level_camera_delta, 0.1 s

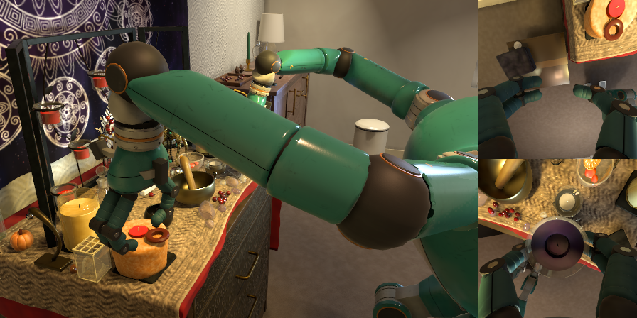R 17 389 1073, -28 96 -2, -9 -1 100, 71, tips 0 -45 145, 12 43 145, -12 43 145. L -135 315 462, -8 99 6, 52 -1 86, 43, tips 0 31 130, 12 -29 131, -12 -30 131. Camera 517, 0 39 92, 100 -1 0

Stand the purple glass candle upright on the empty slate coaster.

R513506553500500499485t500522497i500483497m500483497 L500500500500500500499t500500500i500500500m500500500
